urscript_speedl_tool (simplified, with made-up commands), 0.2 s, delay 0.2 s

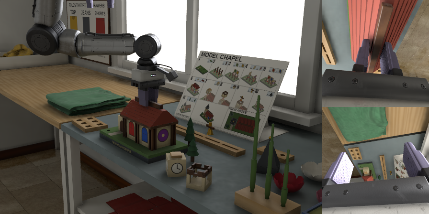R -274 12 1834, 0 100 0, 79 0 61, 94. L -38 301 1205, 0 100 0, -81 0 -59, 24. Base. Camera 459, 0 26 97, 100 -1 0

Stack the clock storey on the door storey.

right: speedl(in_tool([0.000, 0.000, 0.000, 0.00, 0.00, 0.00]), a=5)
right: rq_move(0)
left: speedl(in_tool([0.176, 0.042, -0.050, 0.01, 0.00, 0.29]), a=5)
left: rq_move(76)
set_base([0.000, 0.000, 0.00])
